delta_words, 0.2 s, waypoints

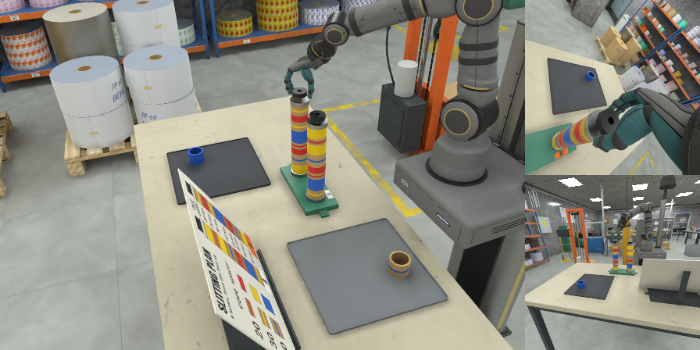R 73 573 1162, 2 100 -1, -79 2 62, 49, tips 13 9 105, 18 70 105, 3 70 105. Base. Camera 1646, -3 59 81, 100 5 0

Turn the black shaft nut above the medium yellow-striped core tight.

R left 2 up 1 away 2 ccw 24 tipleft 1 open 1t500500500i500500500m500500500 B500500500
